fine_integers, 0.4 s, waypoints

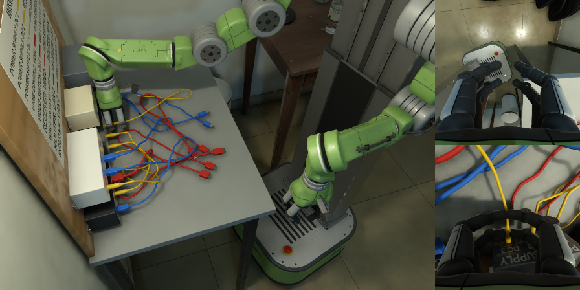R 554 -362 21, 5 15 -99, 27 95 16, 0, tips 18 -6 130, 18 5 130, -18 10 129, -18 -9 129. L 277 198 51, 0 -1 -100, 94 -35 1, 20, tips 18 18 147, 18 -18 147, -18 -18 147, -18 18 147. Base. Camera 686 432 841, -34 -53 -78, -84 54 0
55409,-36168,2142,4318,30777,2436,0,1811,-575,12965,1842,498,13029,-1842,981,12888,-1842,-943,12897,27733,19792,5080,25797,17819,4,1971,1842,1810,14674,1842,-1761,14665,-1842,-1776,14673,-1842,1774,14656,0,0,0

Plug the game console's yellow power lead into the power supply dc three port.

55587,-36215,2039,4088,30883,2389,2197,1809,-1866,13069,1842,1865,13101,-1842,1847,13088,-1842,-1827,13109,27763,19771,5071,25799,17821,6,1911,1842,1747,14670,1842,-1833,14723,-1842,-1745,14707,-1842,1828,14704,-29,68,-1
